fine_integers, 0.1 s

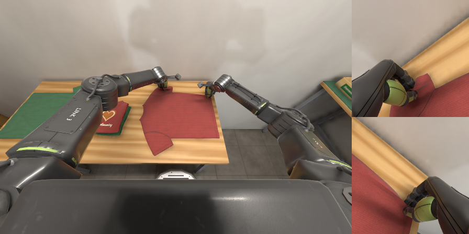R 621 -206 17, 0 1 -100, 100 1 0, 1, tips 15 36 126, 21 53 126, 4 51 127, -13 47 121, -28 53 109. L 685 73 16, 1 -1 -100, -100 0 -1, 4, tips 15 -35 125, 21 -54 126, 4 -53 125, -12 -52 122, -28 -56 109. Base. Head 0 58. Camera 91 -1 596, 53 0 -85, 0 -100 0
62097,-20648,1660,-22071,-22286,-34,131,1461,3596,12561,2105,5328,12582,388,5126,12660,-1256,4748,12127,-2794,5279,10897,68533,7288,1624,-22165,22198,-183,374,1460,-3498,12510,2068,-5402,12588,419,-5342,12535,-1249,-5207,12202,-2796,-5551,10885,0,0,0,6,10122

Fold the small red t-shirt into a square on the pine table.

62009,-20736,1173,-22076,-22269,11,0,1455,3850,12442,2105,4728,12482,408,4714,12488,-1252,4712,12111,-2786,4873,10948,68261,7421,1191,-22190,22205,-109,0,1460,-4298,12410,2068,-4802,12488,419,-4842,12535,-1247,-4786,12197,-2796,-5151,10885,0,20,1,-2,10120
